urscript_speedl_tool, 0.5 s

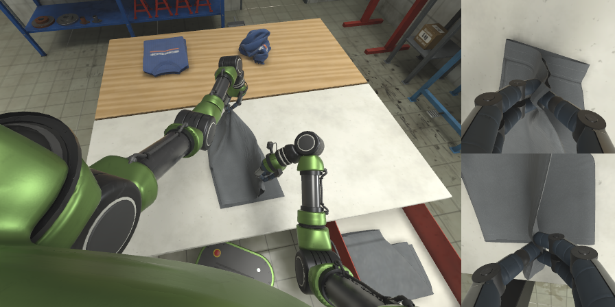R 126 727 311, -20 98 -1, 96 19 21, 0, tips 0 -5 146, 12 3 148, -12 4 147. L -8 743 671, -32 94 -10, 89 33 32, 0, tips 0 7 146, 12 -5 147, -12 -5 147. Base. Head 20 60. Camera 1664, 0 87 49, 100 0 0

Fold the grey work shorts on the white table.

speedl(in_tool([0.006, -0.041, -0.016, 0.18, -0.01, -0.03]), a=5) # right
rq_move(255) # right
set_thumb([0.000, 0.000, 0.000]) # right
set_index([0.000, 0.000, 0.000]) # right
set_middle([0.000, 0.000, 0.000]) # right
speedl(in_tool([0.020, -0.091, -0.028, 0.01, 0.01, 0.06]), a=5) # left
rq_move(254) # left
set_thumb([0.000, 0.000, 0.000]) # left
set_index([0.000, 0.000, 0.000]) # left
set_middle([0.000, 0.000, 0.000]) # left
set_base([0.000, 0.000, 0.000])
set_head([0.00, 0.00])
